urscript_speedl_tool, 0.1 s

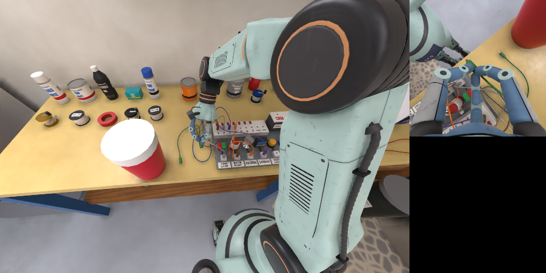R -18 455 307, -18 85 -50, -47 37 80, 6, tips 0 -18 147, 6 -1 142, -8 -1 142. Base. Head -5 55. Camera 639, 0 82 58, 100 0 0

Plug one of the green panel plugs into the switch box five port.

speedl(in_tool([-0.114, -0.127, -0.212, -0.57, 0.12, -0.80]), a=5)
rq_move(248)
set_thumb([0.000, 0.033, 0.004])
set_index([0.000, 0.000, 0.000])
set_middle([0.000, 0.000, 0.000])
set_base([0.000, 0.000, 0.00])
set_head([0.00, 0.00])
